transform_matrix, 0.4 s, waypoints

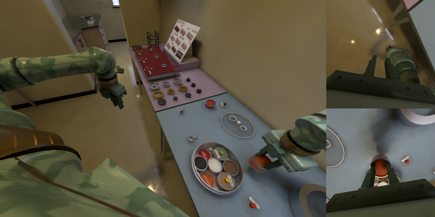R 431 -214 128, 0 0 -100, -82 -58 0, 32. L 342 408 180, -1 1 -100, 0 -100 -1, 25. Base. Camera 128 40 553, 59 34 -73, 50 -87 0
right matrix: 0.575 -0.818 -0.003 0.431 -0.818 -0.575 -0.003 -0.214 0.001 0.005 -1.000 0.128; gripper: 0.032
left matrix: 1.000 0.002 -0.009 0.342 0.002 -1.000 0.010 0.408 -0.009 -0.010 -1.000 0.180; gripper: 0.025
base: 0.000 0.000 0.000

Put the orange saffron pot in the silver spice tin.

right matrix: 0.575 -0.818 -0.006 0.367 -0.818 -0.575 -0.001 -0.144 -0.003 0.006 -1.000 0.129; gripper: 0.035
left matrix: 1.000 0.002 -0.009 0.342 0.002 -1.000 0.010 0.409 -0.008 -0.010 -1.000 0.180
base: 0.000 0.000 0.001
